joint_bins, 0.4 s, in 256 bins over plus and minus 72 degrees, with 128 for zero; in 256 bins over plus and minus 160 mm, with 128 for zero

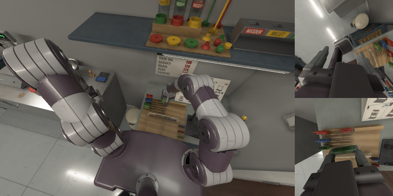R joints -21 30 52 68 -4 12 20, 503 -18 238, 28 9 -95, 11 -99 -7, 62. L joints 50 3 28 115 0 34 -1, 254 422 392, 0 1 -100, 76 -65 0, 94. Torso joints 971. Base. Camera 9 18 982, 52 13 -85, 24 -97 0

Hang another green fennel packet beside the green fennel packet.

155 92 166 135 198 139 37 155 128 129 125 130 128 128 128 255 126 128 128 128
